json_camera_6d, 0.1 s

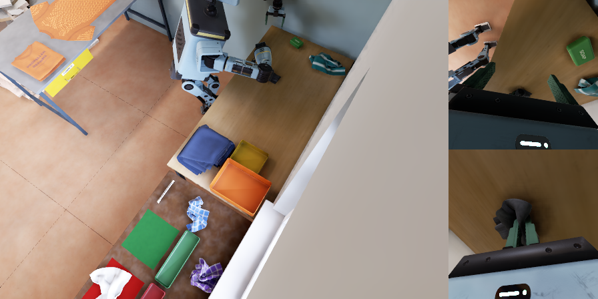R 319 -581 2080, 28 66 70, -55 -49 68, 11. L 376 -946 2068, -2 60 80, 97 19 -11, 110. Base. Camera 1725, -3 -39 -92
{"right": {"position": [0.319, -0.581, 2.080], "rotation": [-0.787, 0.574, -0.224, -0.548, -0.486, 0.680], "gripper": 0.011}, "left": {"position": [0.376, -0.946, 2.068], "rotation": [0.222, -0.777, 0.589, 0.975, 0.191, -0.114], "gripper": 0.110}, "base": [0.000, 0.000, 0.000]}

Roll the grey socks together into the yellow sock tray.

{"right": {"position": [0.319, -0.580, 2.081], "rotation": [-0.787, 0.575, -0.221, -0.547, -0.487, 0.681], "gripper": 0.006}, "left": {"position": [0.377, -0.946, 2.068], "rotation": [0.221, -0.777, 0.589, 0.975, 0.191, -0.114], "gripper": 0.110}, "base": [0.000, 0.000, 0.000]}
